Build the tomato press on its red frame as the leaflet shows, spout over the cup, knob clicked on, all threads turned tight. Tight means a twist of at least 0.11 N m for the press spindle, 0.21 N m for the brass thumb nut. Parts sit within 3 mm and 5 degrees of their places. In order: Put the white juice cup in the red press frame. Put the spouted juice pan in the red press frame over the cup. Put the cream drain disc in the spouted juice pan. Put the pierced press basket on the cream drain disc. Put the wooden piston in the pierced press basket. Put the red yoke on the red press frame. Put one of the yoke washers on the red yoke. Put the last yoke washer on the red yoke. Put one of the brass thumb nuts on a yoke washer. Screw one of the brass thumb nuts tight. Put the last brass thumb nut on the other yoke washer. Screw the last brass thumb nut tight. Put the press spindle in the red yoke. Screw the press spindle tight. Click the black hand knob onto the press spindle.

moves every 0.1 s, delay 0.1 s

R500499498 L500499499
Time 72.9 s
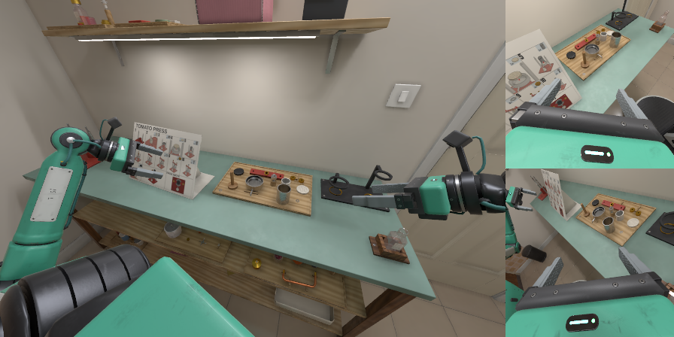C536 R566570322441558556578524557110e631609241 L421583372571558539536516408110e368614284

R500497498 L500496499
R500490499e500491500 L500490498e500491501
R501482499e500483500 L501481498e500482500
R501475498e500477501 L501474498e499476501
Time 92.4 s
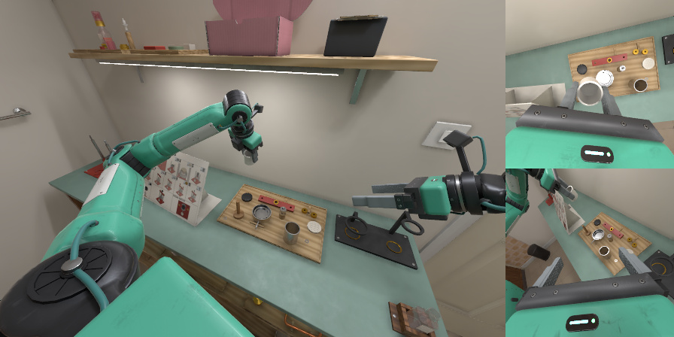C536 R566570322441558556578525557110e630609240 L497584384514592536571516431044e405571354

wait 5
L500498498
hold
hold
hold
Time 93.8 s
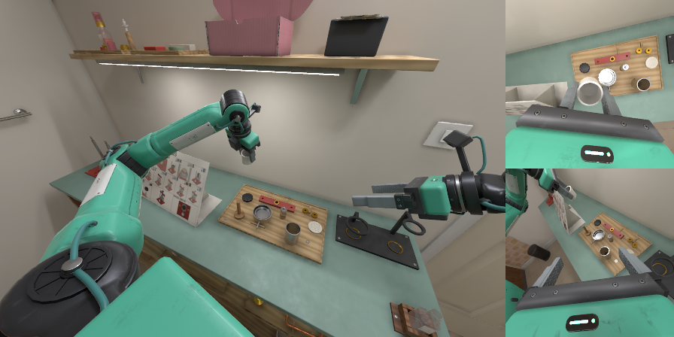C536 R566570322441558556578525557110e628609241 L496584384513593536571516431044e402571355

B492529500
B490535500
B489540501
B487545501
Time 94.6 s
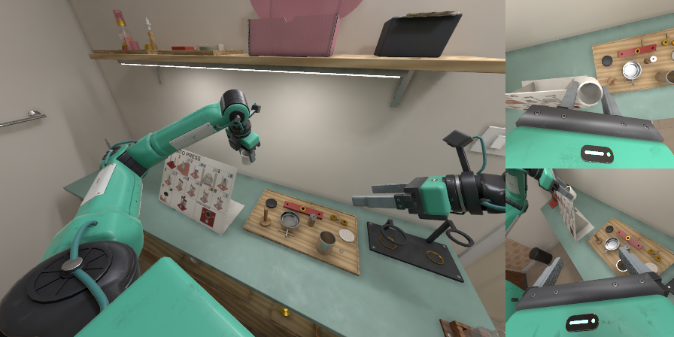C536 R566570322441558556578525557110e627609241 L496584384513593536571516431044e401571355

B482565501
B481568501
B481570500
B480571500
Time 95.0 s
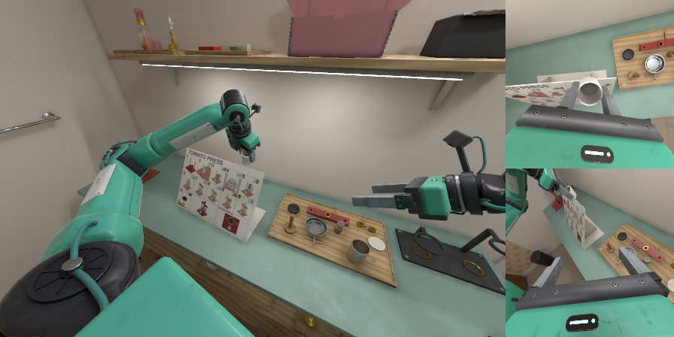C536 R566570322441558556578525557110e626609242 L496584384513593535571516431044e400571355

B480572501
B479573501
B480573500
B480572500
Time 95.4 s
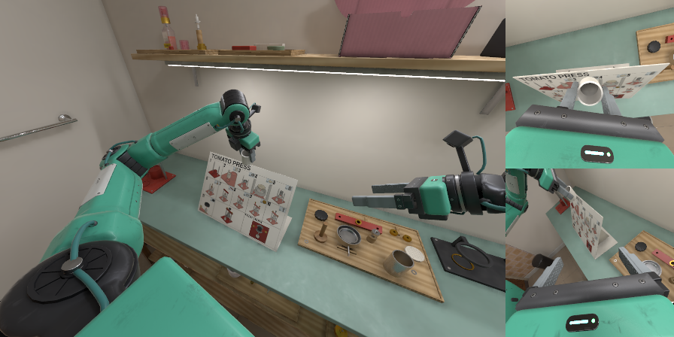C536 R566570322441558556578525557110e626609242 L496584384513593535571516431044e400571355

B480572501
B480570501
B481568500
B481565500
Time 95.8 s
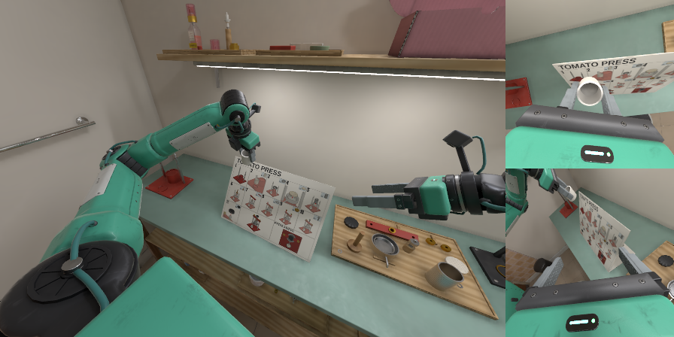C536 R566570322441558556578524557110e627609241 L496584384513593535571516431044e401571355

B482563501
B483559501
B485556500
B486551500
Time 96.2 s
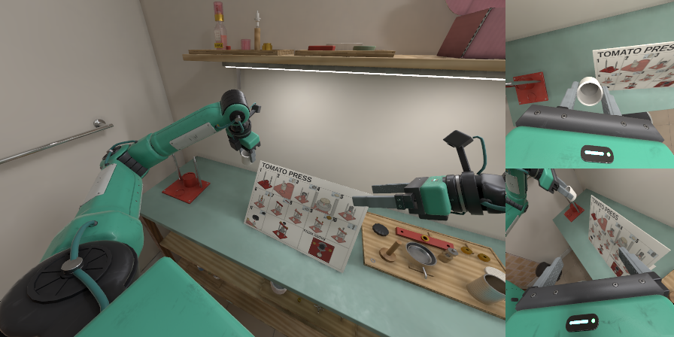C536 R566570322441558556578524557110e628609241 L496584384513593535571516431044e402571355

B487547501
B488542501
B490537500
B492530500
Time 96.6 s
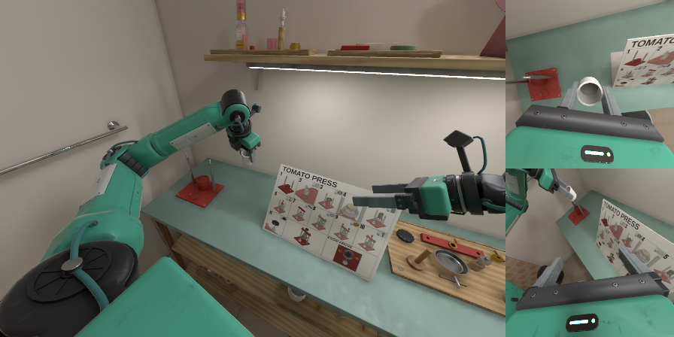C536 R566570322441558556578524557110e629609241 L496584384513593535571516431044e403571355

B493525500
B494519500
B496513500
B498507500
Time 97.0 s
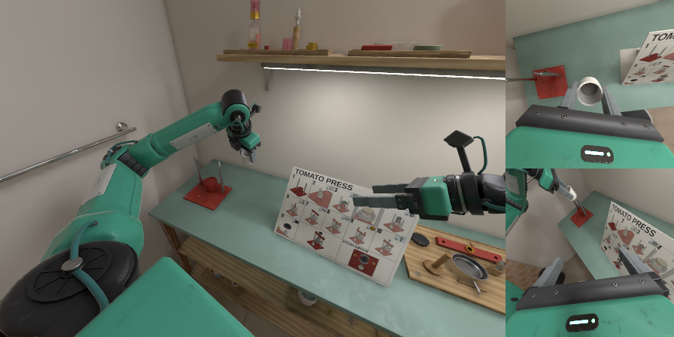C536 R566570322441558556578524557110e630609240 L496584384513593535571516431044e405571354

hold
hold
hold
hold
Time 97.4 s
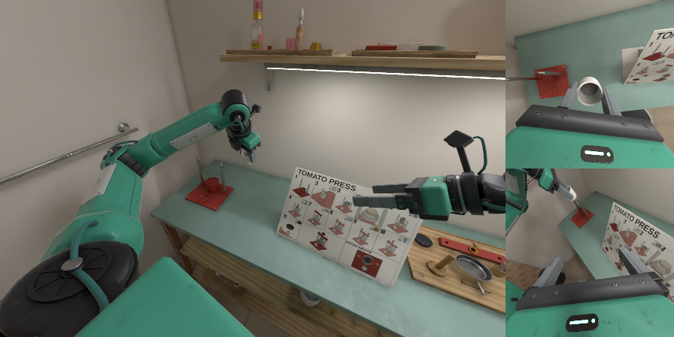C536 R566570322441558556578525557110e630609240 L496584384513593535571516431044e404571354

hold
L493499500500499500500
L485500502500497500500
L470501505500494501500
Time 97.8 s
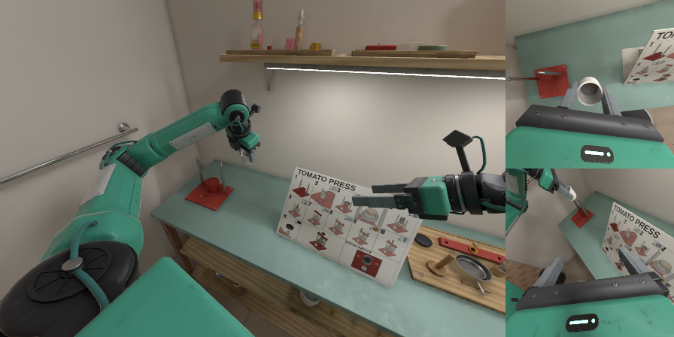C536 R566570322441558556578525557110e630609240 L494584385513593535571516432044e402571353

L458504508500492501500
L450508511501491501500
L448512512501491501500
L449516513501491501500
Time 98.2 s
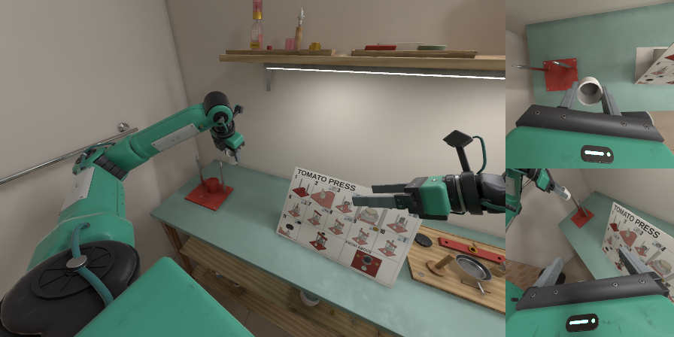C536 R566570322441558556578524557110e630609240 L476587389508593537579517441044e386568342

L452520513501491501500
L455526513501492501500
L459532513500492501500
L464537512498493499500
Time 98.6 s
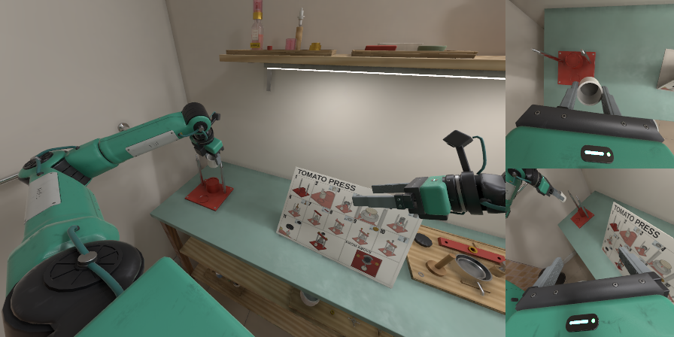C536 R566570322441558556578525557110e630609240 L456597395502592538585519451044e373563329

L470541510496494498500
L475545509494495496500
L479548508492496495500
L483550507491497495500
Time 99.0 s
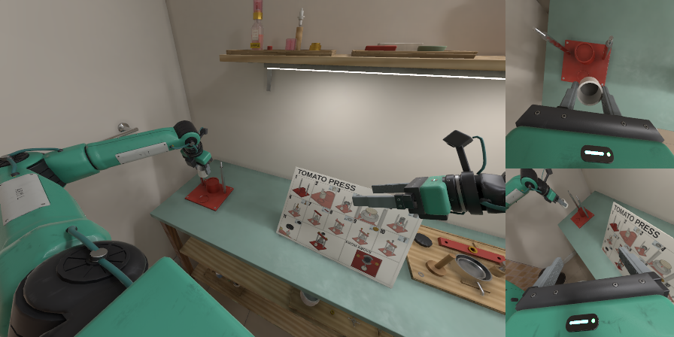C536 R566570322441558556578524557110e631609240 L444616400502595531590512458044e369560324

L486550506492498496500
L488550507494499496500
L489547507496500497500
L492538505
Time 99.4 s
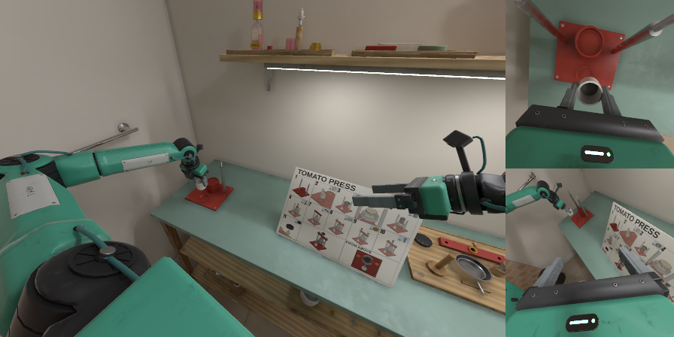C536 R566570322441558556578525557110e631609240 L438638404508598521591501459044e371563326

L495527503
L496515501500500500500
L498507500
hold
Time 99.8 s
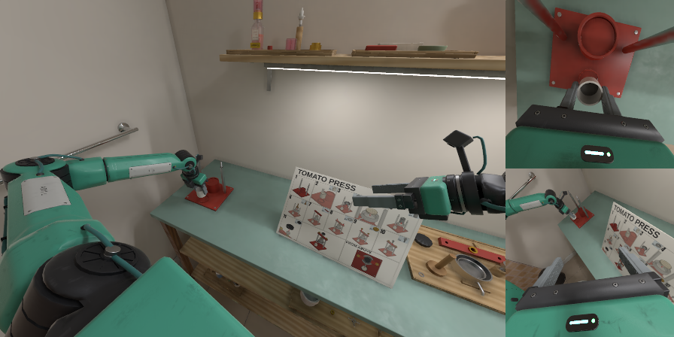C536 R566570322441558556578524557110e631609240 L435649405509598519591500459044e372565327

hold
hold
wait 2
L501498500
hold
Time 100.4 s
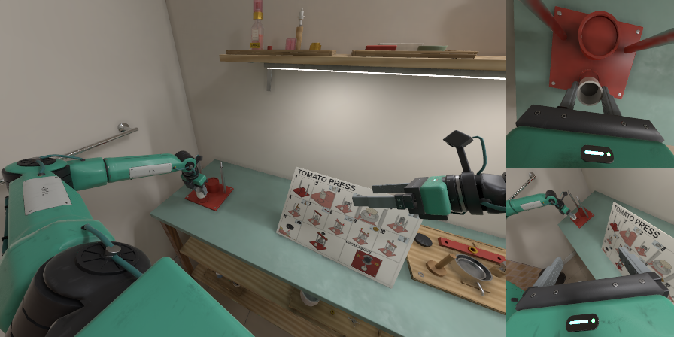C536 R566570322441558556578524557110e631609240 L435649405509598519591500459044e372565328

L500498499
hold
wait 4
L501499499
L501501500
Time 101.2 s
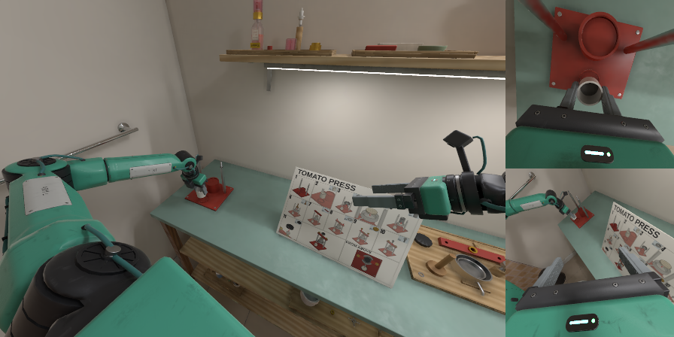C536 R566570322441558556578524557110e631609240 L435649405509598519591500459044e372565328

L501503501
L501503501
L501503501
L501503501
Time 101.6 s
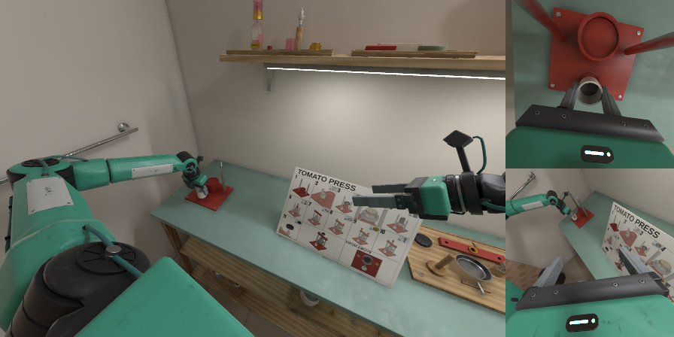C536 R566570322441558556578525557110e631609240 L436651406509598519591500459044e373566328

L501504500
L501504500
L500504500
L500504499
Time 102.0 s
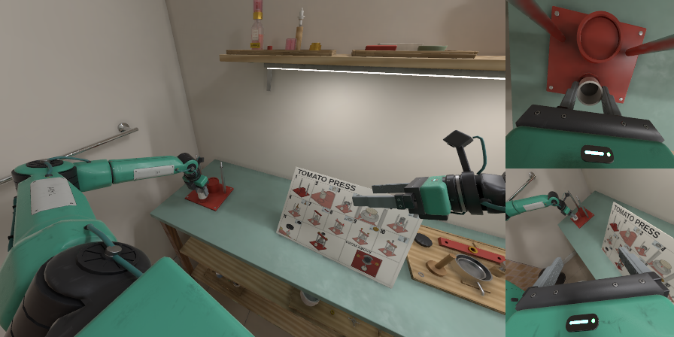C536 R566570322441558556578524557110e631609240 L436653407509598519591500459044e374568329

L500504499
L501503499
L501503499
L500503499
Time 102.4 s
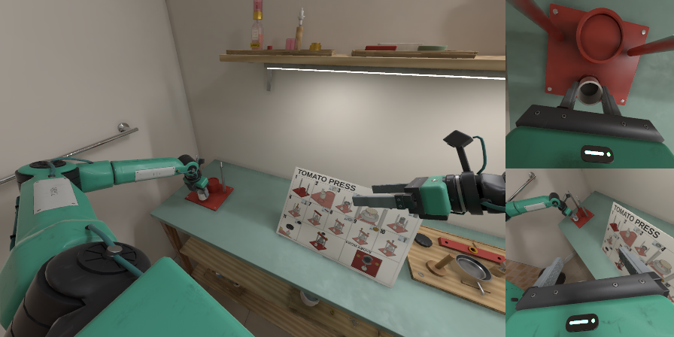C536 R566570322441558556578524557110e631609240 L436655407509598519591500459044e374568330

L500503499
L500503498
L500504498
L500504499
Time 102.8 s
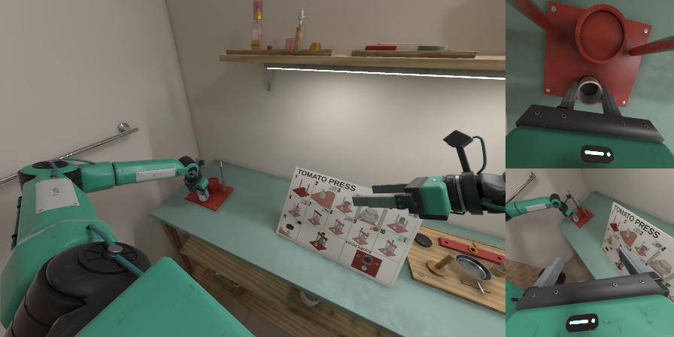C536 R566570322441558556578524557110e631609240 L436657407509598520591500459044e374569330

L500502499
L500500499
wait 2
L500500499500500500510
L500500499500500500509
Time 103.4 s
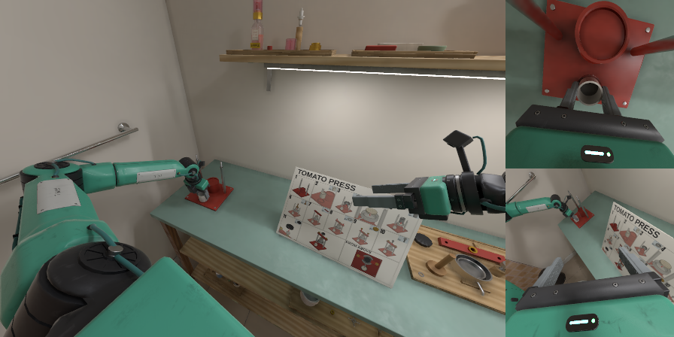C536 R566570322441558556578524557110e630609240 L436658407509598519591500459046e375570330

hold
hold
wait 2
L500492498
L500486498
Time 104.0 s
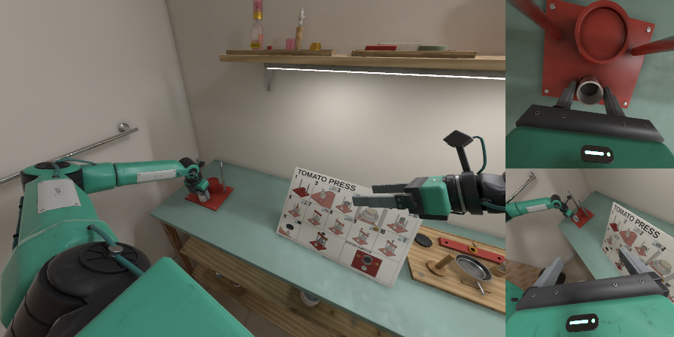C536 R566570322441558556578524557110e631609240 L436658407509598519591500459053e374569330

L500478499
L500473497
L497471490
L494472480
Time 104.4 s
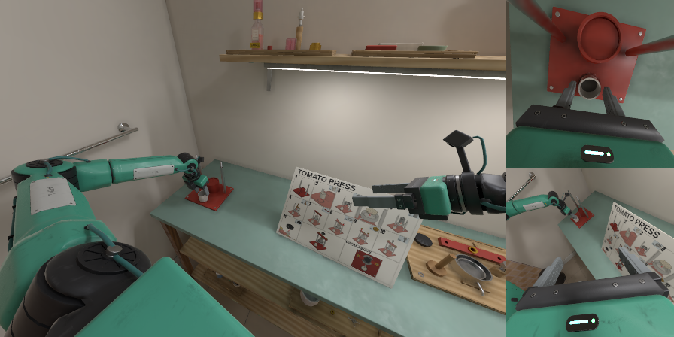C536 R566570322441558556578525557110e631609240 L436649406509598519591500459053e372565327

L492471469502500501500
L493470461505499502500e482473473
L498470457506499504500
L505469457507498505500
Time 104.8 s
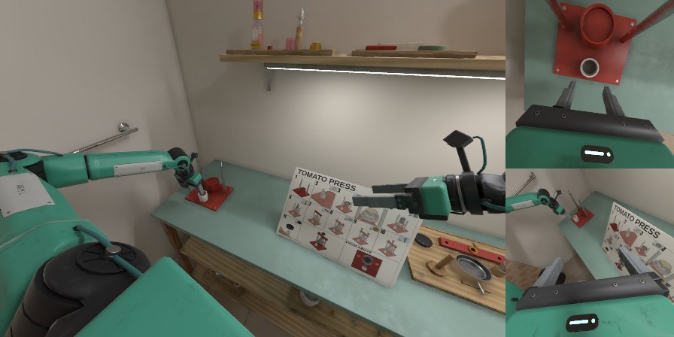C536 R566570322441558556578525557110e631609240 L433637393506597524591504460053e365553316

L515470461506498505500
L524470466506499504504
L534473473505499502500
L541476479504499500512
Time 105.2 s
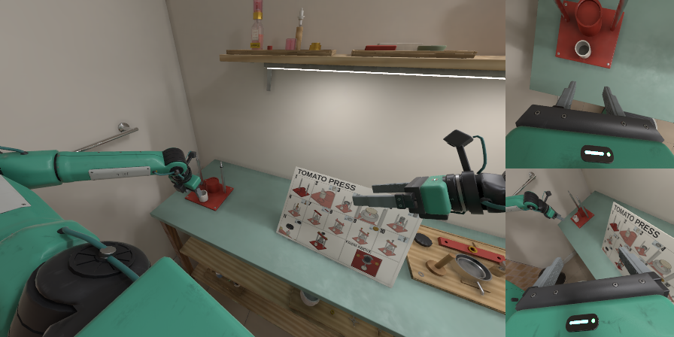C536 R566570322441558556578525557110e631609241 L440625378500594533592514462057e363550313

L546482486502499497500
L547487492500500496506
L539492497499500496500
L528495499
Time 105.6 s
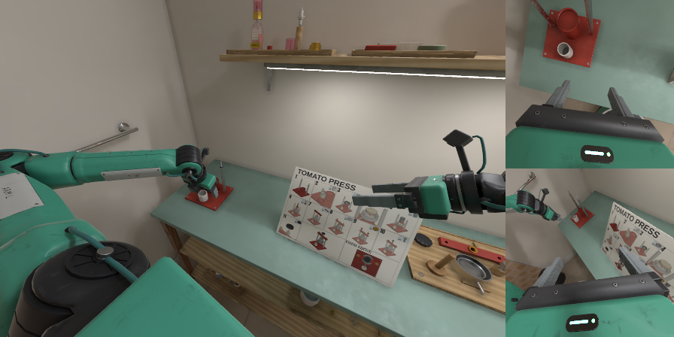C536 R566570322441558556578525557110e630609241 L459618373503593536592511463075e370561325

L517497499500500498500
L509498498
L503499499
L501499499
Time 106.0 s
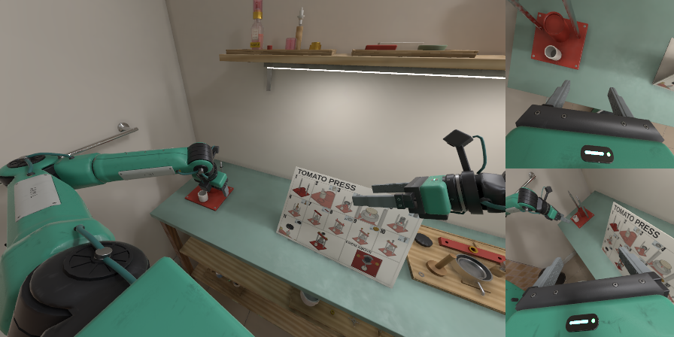C536 R566570322441558556578524557110e630609241 L465617373505593535593509464075e373564328

hold
hold
B500499500
B501495500
B503489500
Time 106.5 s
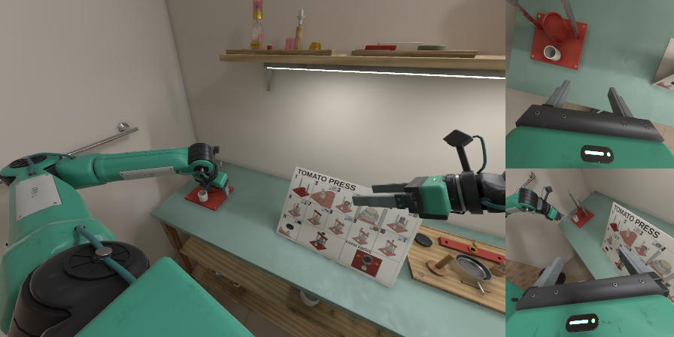C536 R566570322441558556578524557110e631609240 L465617373505593535593509464075e373564328

B505483500
B507478500
B508472500
B509466500
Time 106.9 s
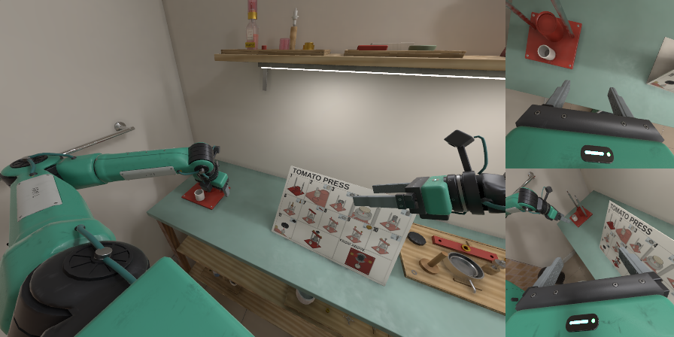C536 R567570322441558556578524557110e633609240 L466617373505593535593509463075e375564328

B510461499
B512456499
B513452499
B515448500
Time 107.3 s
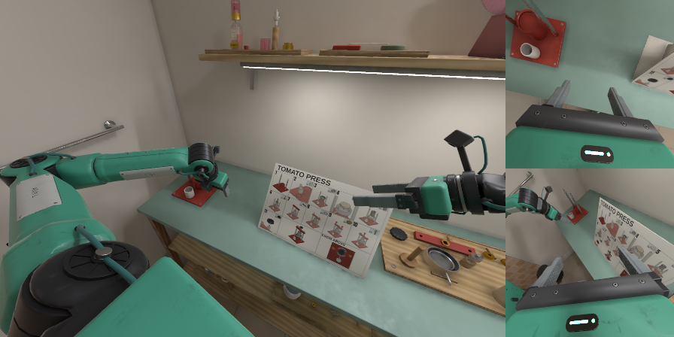C536 R566570322441558556578524557110e634609239 L466617373505593535593509464075e376564328

B516444499
B517439499
B517436499
B518434500
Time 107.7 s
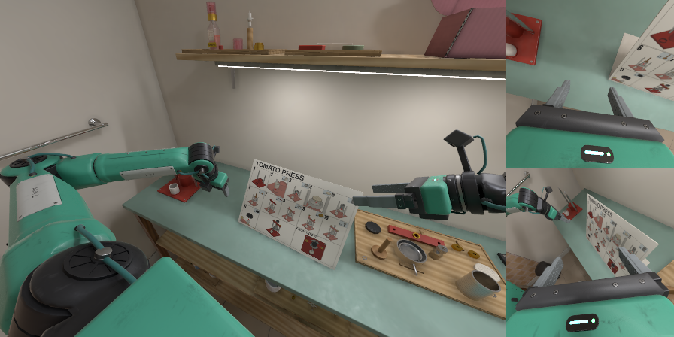C536 R566570322441558556578524557110e634609239 L465617373505593535593509464075e377564327

B519432499
B520430499
B520428499
B520427499
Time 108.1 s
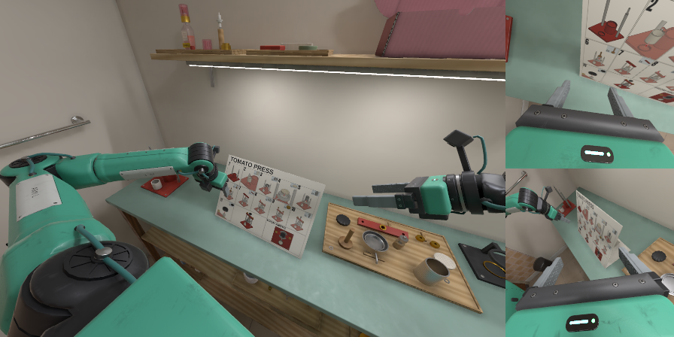C536 R566570322441558556578524557110e634609239 L465617373505593535593509464075e377564327

B520426499
B520427499
B520427499
B520428499
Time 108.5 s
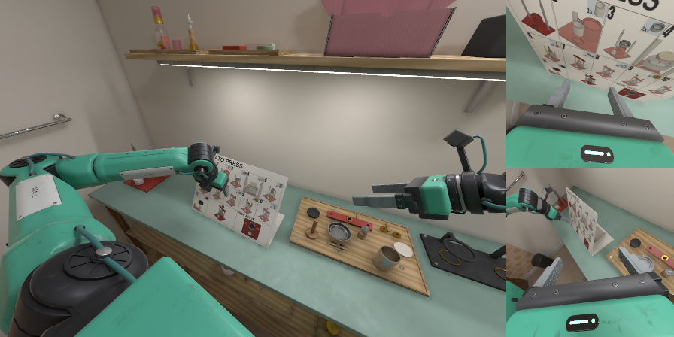C536 R566570322441558556578525557110e634609239 L465617373505593535593509464075e376564327

B519429499
B519432499
R500499498 B518434499
B517437500
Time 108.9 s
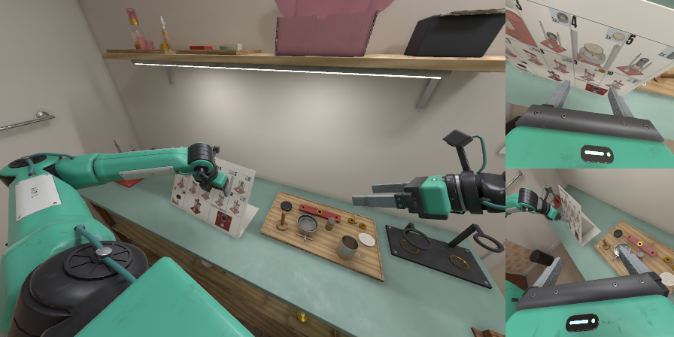C536 R566570322441558556578525557110e633609240 L465617373505593535593509464075e376564327

B516440500
B516443499
B515447499
B514452499
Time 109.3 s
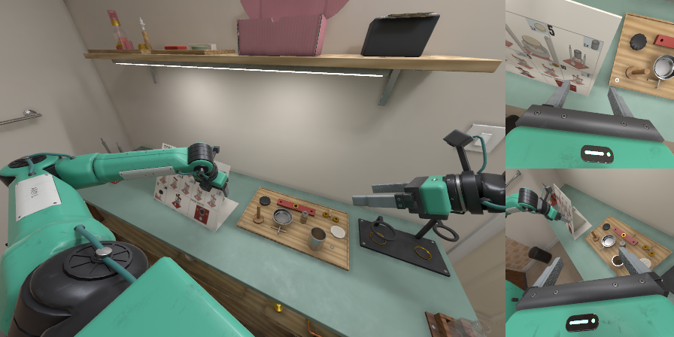C536 R566570322441558556578524557110e633609240 L465617373505593535593509464075e375564328

B512457500
B510461500
B509466500
B508472499
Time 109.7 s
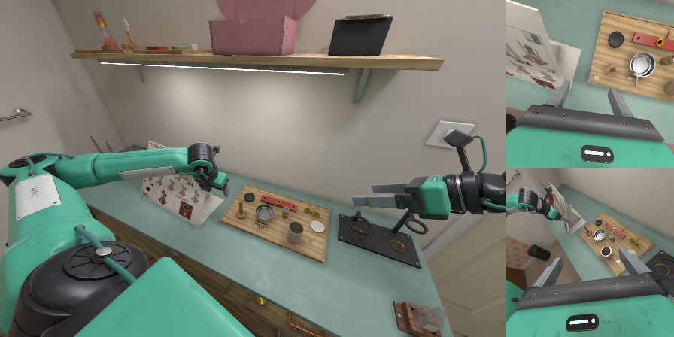C536 R566570322441558556578525557110e632609240 L465617373505593535593509464075e374564328

B506478499
B505483500
B503489500
B501495500
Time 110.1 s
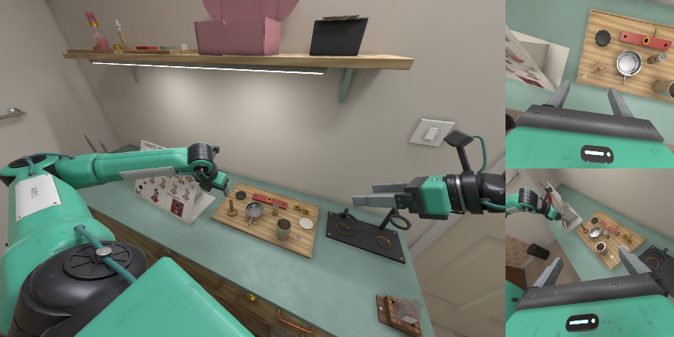C536 R566570322441558556578525557110e630609241 L465617373505593535593509464075e372564328

hold
hold
hold
hold
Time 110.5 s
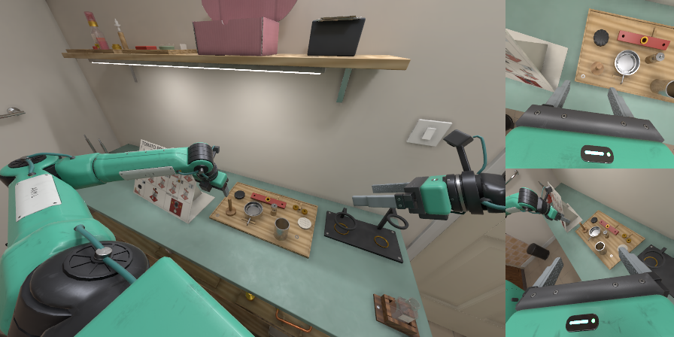C536 R566570322441558556578524557110e631609240 L465617373505593535593509464075e373564328

hold
hold
hold
L507499499500500499507
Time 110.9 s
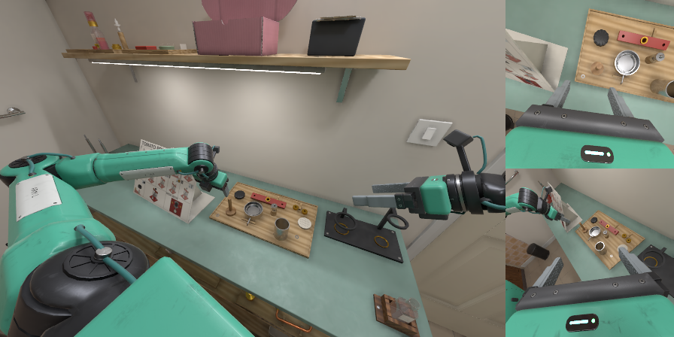C536 R566570322441558556578525557110e630609241 L465617373505593535593509464075e373564328

L517500501500500498519
L531503504500500497500
L542507506500499496509
L548513509501499495500
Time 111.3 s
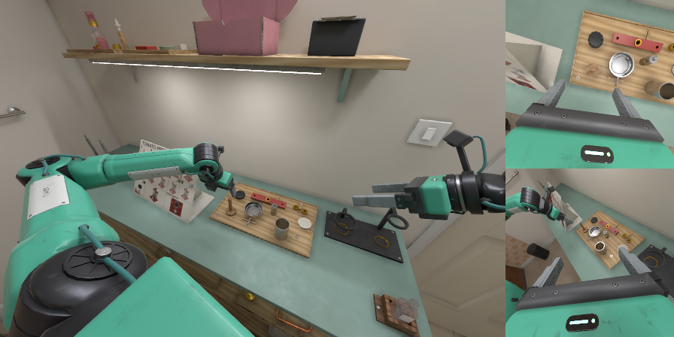C536 R566570322441558556578524557110e631609241 L474618375508593535593505464102e381572337

L548520510502499495500
L543529510502499496500
L537536510503499497500
L528542509503500498500
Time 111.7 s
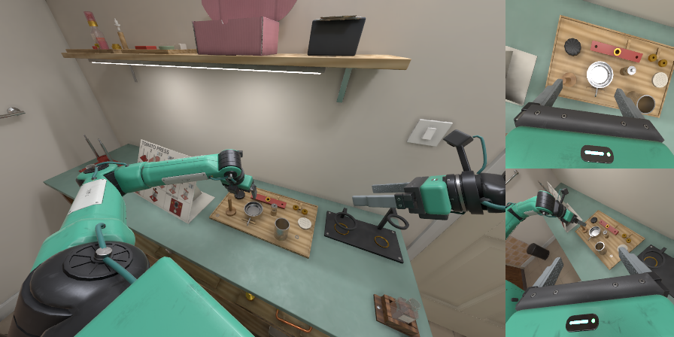C536 R566570322441558556578524557110e630609240 L493629379513592537594500465103e395586346

L519545506503500499500
L510539503e510515501
L503529501e504510499
L500516500e501506499
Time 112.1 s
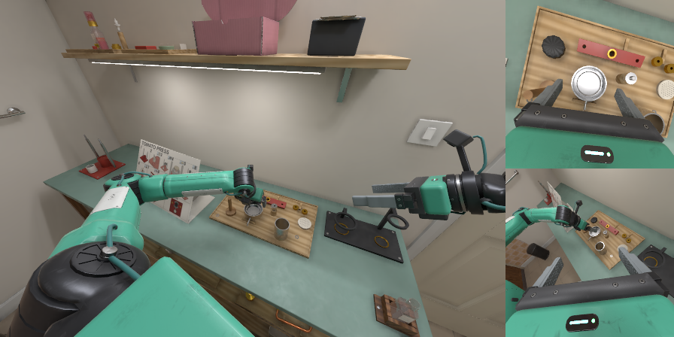C536 R566570322441558556578525557110e630609240 L501646382514591540594500466103e400593346

L500508498
L500502499
hold
hold
